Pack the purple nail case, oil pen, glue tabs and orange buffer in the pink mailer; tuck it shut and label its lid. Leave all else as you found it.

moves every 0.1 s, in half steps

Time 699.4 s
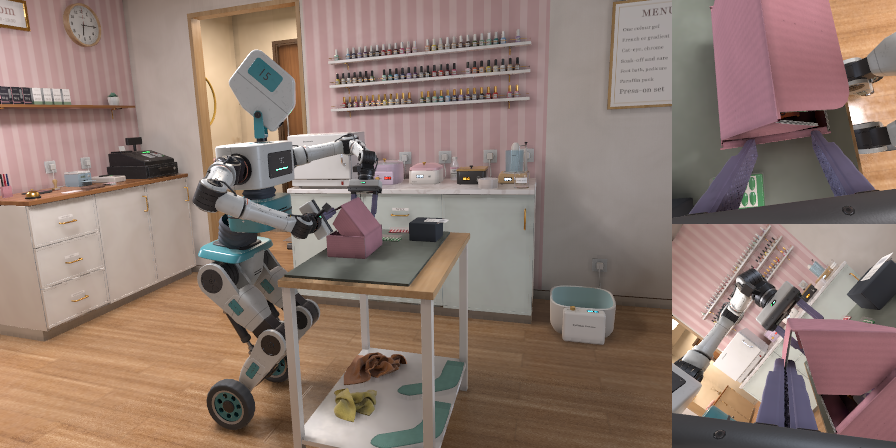C511 R491578709536500593546587482002e402547624 L520599746487594468407499537072e514525840

R478498510515500539500e486486498 L501482508
R485498505513500531500e490490498 L500452512509500504500
R491500503505500515500e496494499 L493424517524502504500
Re498498500 L485410516537504507500
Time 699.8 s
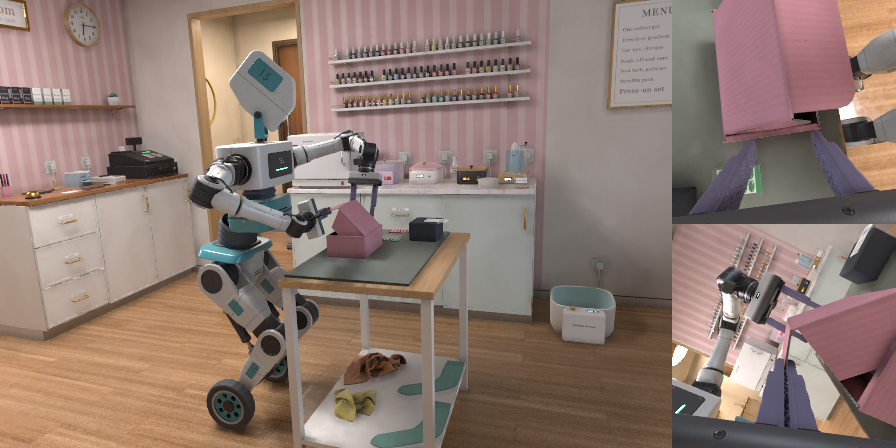C511 R487578711537500593526596490002e400544624 L519590748484596477408494538072e513520837

L478406508543504510500
L473426481537504509500
L466466441524502504500e500468388
L462496414514500500500e496484387
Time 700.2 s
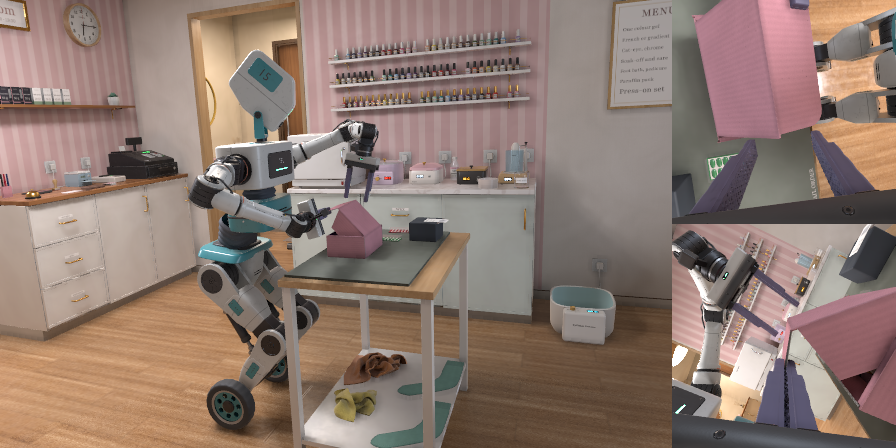C511 R487578711537500593526596490002e400544624 L513575743479598502409479536072e514509816

L462504406510500502500e489494388
L465508410506500501500e485502400
L469514423504500501500e484508418
L477518445e486508441
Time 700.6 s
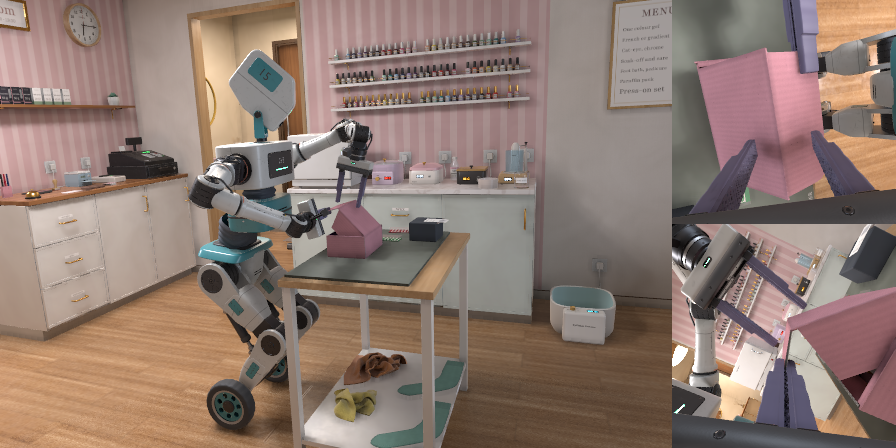C511 R487578711537500593526596490002e400544624 L505576724478597509409476535072e510509793

L487518469e493508470
L497512485e500508490
hold
hold
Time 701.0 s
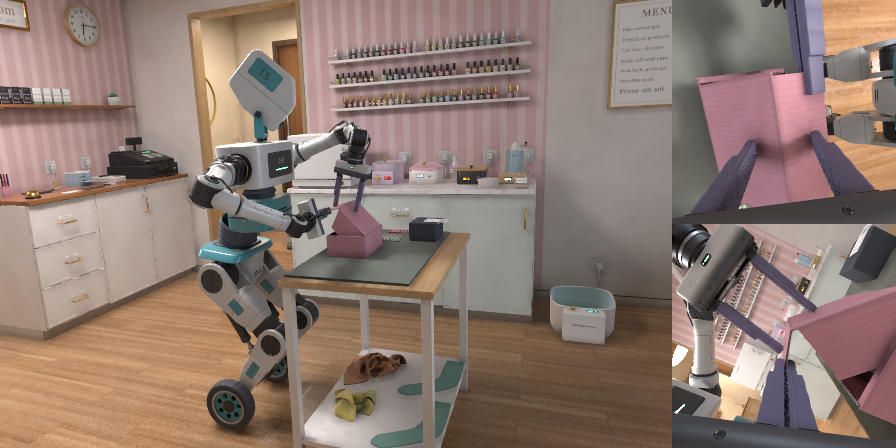C511 R487578711537500593526596490002e400544624 L503579720478597509409476535072e509510788

hold
R500502500500500500516
hold
hold
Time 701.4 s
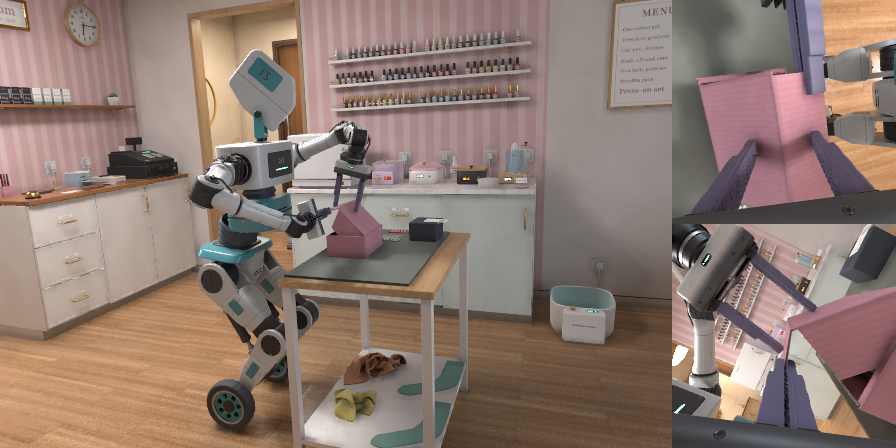C511 R487578711537499593526596490002e400544624 L503579720478597508409476535072e510510789

hold
hold
R500498500
R500498498
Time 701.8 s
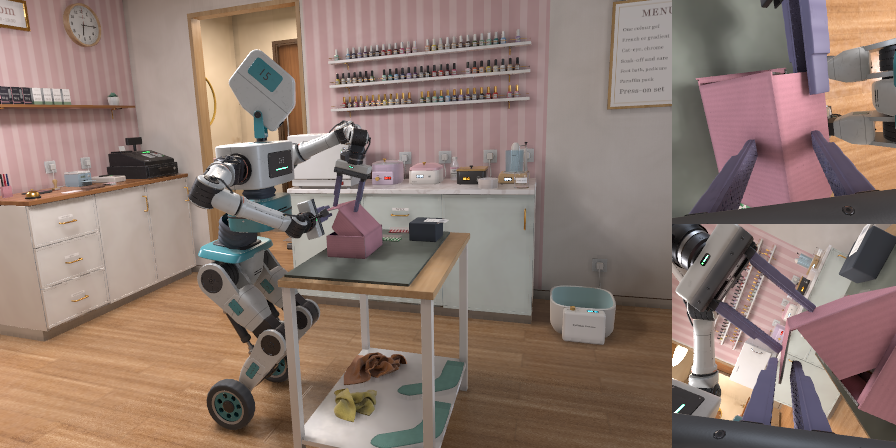C511 R487578711537500593526596490018e400544624 L503579720477597508409476535072e510510789

R495496485
R488496467498500502500
R488500443495500503500
R499506427490500508500
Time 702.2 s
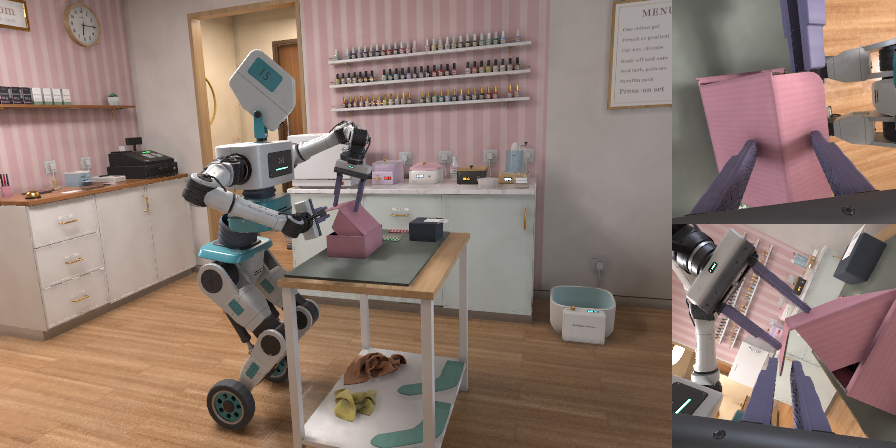C511 R485578701537503593524596487018e395543624 L503579720477597508409476535072e510510789

R537516431480502519500
R572526448469506527500
R592530464464506530500 L500502500
R596532476462508530500
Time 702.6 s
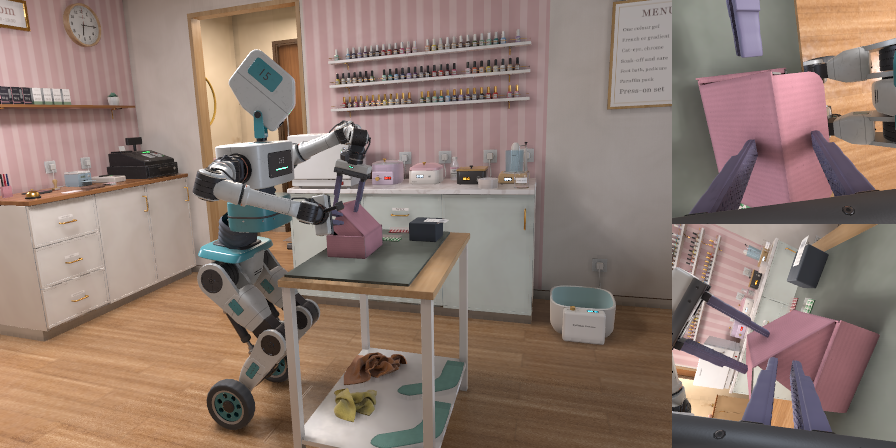C511 R501584690536532588504593465018e403539624 L503579720477597508409476535072e510510789

R596532497462508530500e599456514 Le500500502
R595530515464508530500
R593530527466508529500 L502504500499502496500
R586534532469506527500 L506508499497502491500
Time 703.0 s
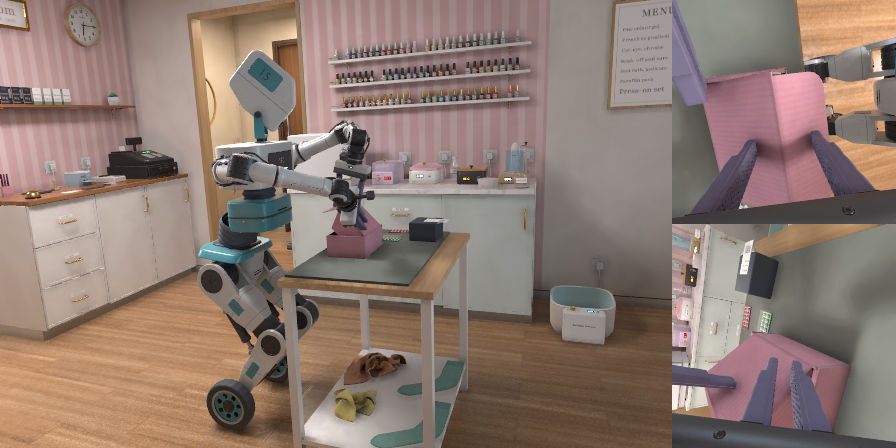C511 R521591694530561574482579442018e427529629 L503579720479598508409478536072e509510789

R570546543474506520500 L508512499496500487500
R551558554484504511500 L506516499494500487500
R528562558493502505500 L509518497494500487500
R511556553498502502500 L511518496496500489500
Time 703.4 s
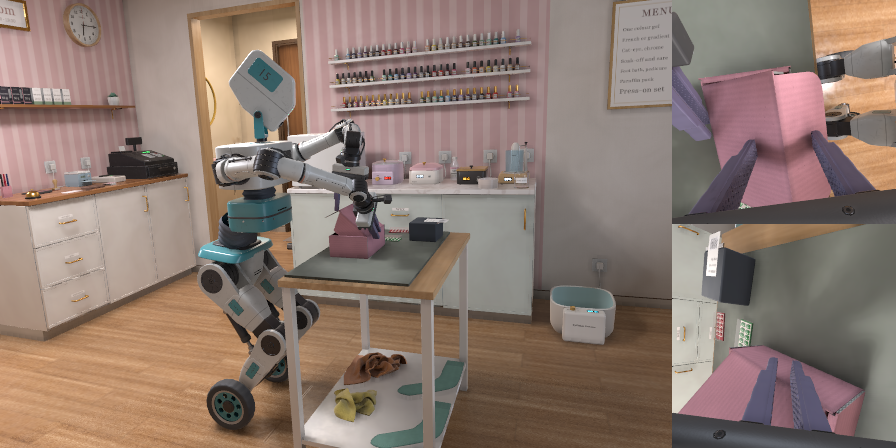C511 R532602705526571566474571434018e446527640 L505582720489599504408488536072e510509791

R500538536 L513518494
R491530527 L516520491
R490530525 L520524489501500504500
R488528522 L518526491501500506500
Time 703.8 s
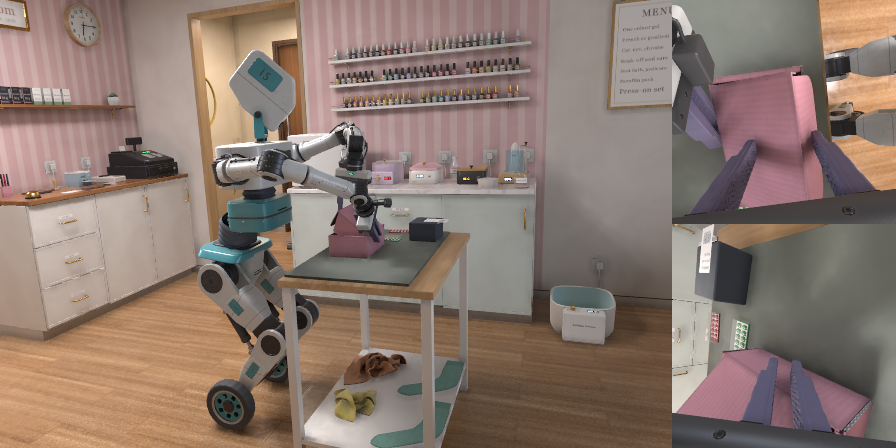C511 R532606708526571565474570433018e449528642 L508586718488599505408486537072e510511789

L509524495498498498500
L502524498494498487500
L498528502490500476500e498476520
L493530503488500467500
